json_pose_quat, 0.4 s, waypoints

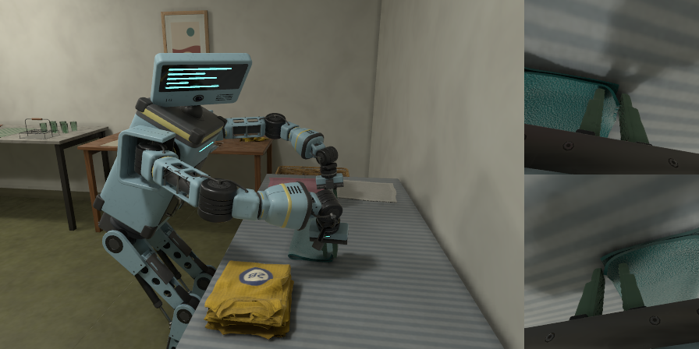R 642 -250 810, 8 40 -91, -99 13 -3, 20. L 653 199 809, 15 0 -99, 99 1 15, 20. Base. Camera 609 -1327 1388, -16 94 -29, 99 16 -1
{"right": {"position": [0.642, -0.250, 0.810], "rotation": [0.168, -0.647, 0.733, 0.126], "gripper": 0.020}, "left": {"position": [0.653, 0.199, 0.809], "rotation": [0.051, 0.700, 0.710, 0.052], "gripper": 0.020}, "base": [0.000, 0.000, 0.000]}

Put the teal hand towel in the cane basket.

{"right": {"position": [0.660, -0.263, 0.815], "rotation": [0.183, -0.676, 0.713, 0.035]}, "left": {"position": [0.673, 0.197, 0.813], "rotation": [0.098, 0.696, 0.705, 0.099]}}
